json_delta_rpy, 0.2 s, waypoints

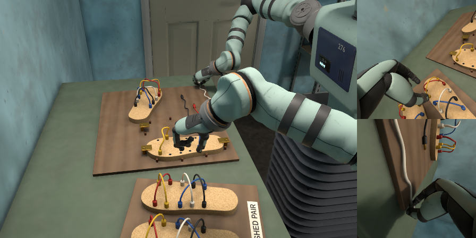R 416 -426 16, 2 -64 -76, 100 4 0, 0, tips 13 30 104, 13 49 105, 5 37 60. L 564 249 209, -8 -19 -98, -96 27 2, 15, tips 12 -20 105, 13 -58 105, 5 -37 62. Base. Camera 650 758 632, -10 -82 -56, -99 12 0

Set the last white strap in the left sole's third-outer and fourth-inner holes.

{"right": {"position": {"x": -0.1, "y": 0.1, "z": 0.0}, "rotation": {"roll": -0.1, "pitch": -0.4, "yaw": 0.3}, "thumb": {"thumb_x": 0.9, "thumb_y": 13.9, "thumb_z": -4.4}, "index": {"index_x": 1.9, "index_y": -13.4, "index_z": -4.7}, "middle": {"middle_x": 0.0, "middle_y": 0.0, "middle_z": -3.0}}, "left": {"position": {"x": 0.3, "y": -0.5, "z": -0.1}, "rotation": {"roll": -0.4, "pitch": 0.2, "yaw": 0.1}, "thumb": {"thumb_x": 0.2, "thumb_y": 0.1, "thumb_z": 0.0}, "index": {"index_x": -0.1, "index_y": -0.1, "index_z": 0.0}, "middle": {"middle_x": -0.1, "middle_y": 1.0, "middle_z": -0.9}}, "base": {"forward": 0.1, "left": 0.3, "turn_left": -0.1}}
